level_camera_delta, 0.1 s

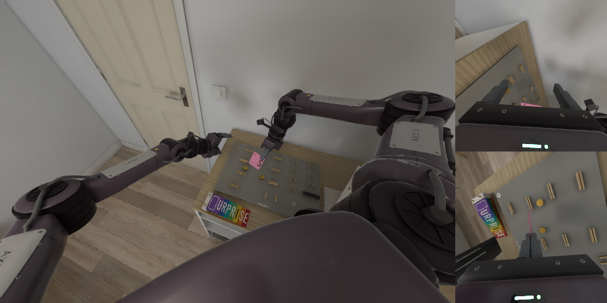R 169 583 426, -26 94 -20, 56 32 76, 1. L -18 563 487, 62 55 56, 48 -83 29, 96. Base. Head -26 51. Camera 755, 0 79 62, 100 0 0

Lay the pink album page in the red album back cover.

R462479526487515513499 L554499479 B500500500
